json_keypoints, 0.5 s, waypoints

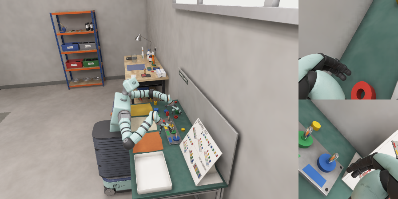R 439 -391 132, 0 0 -100, 100 0 0, 74, tips 12 -4 105, 18 82 106, 3 83 105. L 632 14 37, -1 0 -100, -92 39 1, 61, tips 13 -3 105, 18 -76 105, 3 -76 105. Base. Camera 189 -1733 1131, 8 89 -45, 99 -12 -4
{"right": {"points": [439.2, -391.1, 252.0, 391.6, -390.8, 132.2, 485.9, -391.1, 131.8], "thumb": [12.2, -4.3, 104.5], "index": [17.8, 82.4, 105.8], "middle": [3.1, 82.8, 105.4]}, "left": {"points": [632.7, 14.7, 157.0, 594.8, 30.3, 37.2, 669.1, -1.4, 36.8], "thumb": [12.9, -2.5, 104.5], "index": [17.8, -75.7, 105.4], "middle": [3.5, -75.9, 105.2]}, "base": [0.0, 0.0, 0.000]}

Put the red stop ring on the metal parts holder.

{"right": {"points": [439.1, -390.9, 252.1, 391.3, -390.8, 132.3, 485.9, -391.1, 131.9], "thumb": [12.2, -4.0, 104.5], "index": [17.8, 81.6, 105.8], "middle": [3.2, 82.3, 105.3]}, "left": {"points": [632.4, 14.3, 135.5, 594.5, 29.9, 15.7, 669.0, -2.0, 15.4], "thumb": [12.9, -1.9, 104.5], "index": [18.2, -76.0, 105.4], "middle": [3.6, -75.8, 105.2]}, "base": [0.1, -0.1, 0.000]}
